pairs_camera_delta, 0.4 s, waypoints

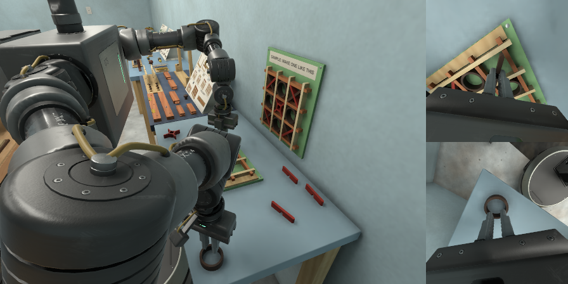R -6 249 534, 3 83 56, -90 -22 38, 15. L 41 -8 917, 3 84 55, 90 22 -38, 7. Base. Camera 563, -3 -83 -55

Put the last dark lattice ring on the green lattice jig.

R: position x=+1 y=+15 z=+8 grip=-1 | L: position x=+0 y=+5 z=+2 rotation rx=+0.4 ry=+0.2 rz=-0.2 grip=-7 | base forward=+0 left=+0 turn_left=+0.0
